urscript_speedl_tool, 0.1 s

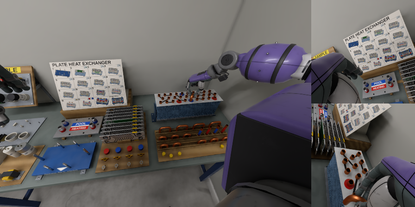R 203 372 463, 2 100 -2, -84 2 54, 8, tips 15 34 124, 24 58 125, 7 58 125, -10 42 56. L -322 164 179, 0 100 0, 45 0 -89, 96, tips 15 12 123, 21 -106 124, 4 -106 125, -13 -107 122. Base. Head -27 44. Camera 609, 0 70 72, 100 0 0

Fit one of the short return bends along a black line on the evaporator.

speedl(in_tool([-0.072, 0.046, -0.008, 0.02, 0.04, -0.26]), a=5) # right
rq_move(255) # right
set_thumb([0.000, 0.000, 0.000]) # right
set_index([0.000, 0.000, 0.000]) # right
set_middle([0.000, 0.000, 0.000]) # right
set_ring([0.000, 0.000, 0.000]) # right
speedl(in_tool([0.000, 0.000, 0.000, 0.00, 0.00, 0.00]), a=5) # left
rq_move(0) # left
set_thumb([0.000, 0.000, 0.000]) # left
set_index([0.000, 0.000, 0.000]) # left
set_middle([0.000, 0.000, 0.000]) # left
set_ring([0.000, 0.000, 0.000]) # left
set_base([0.000, 0.000, 0.00])
set_head([0.00, 0.00])
